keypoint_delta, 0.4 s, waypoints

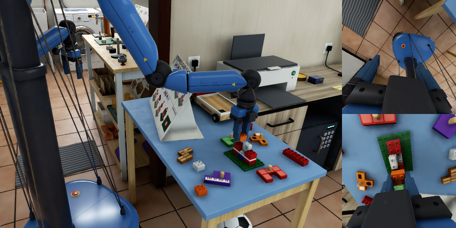R 285 541 908, 0 100 0, -89 0 -46, 31. L -473 458 1318, 0 100 0, 80 0 -60, 94. Base. Camera 631, 1 45 89, 100 -3 0

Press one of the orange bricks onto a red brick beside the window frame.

R501516498473500487526499514 B500500500
